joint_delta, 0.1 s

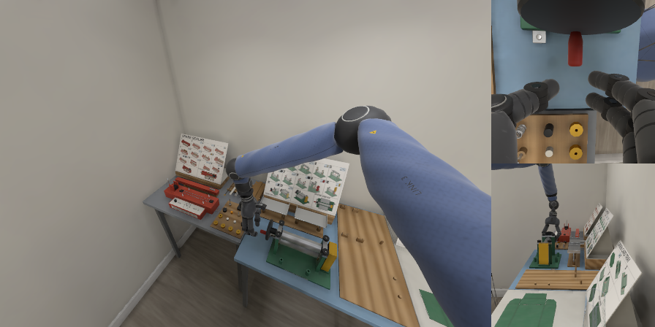R joints 100 -14 -122 88 -70 17 10, 618 205 95, -6 -26 -96, -100 3 6, 34, tips 0 -29 176, 15 28 178, -15 28 178. Torso joints 795. Base. Camera 139 36 829, 75 35 -56, 42 -91 0

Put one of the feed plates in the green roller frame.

R500500500501500499500520t500486504i500514503m500514503 B500500500
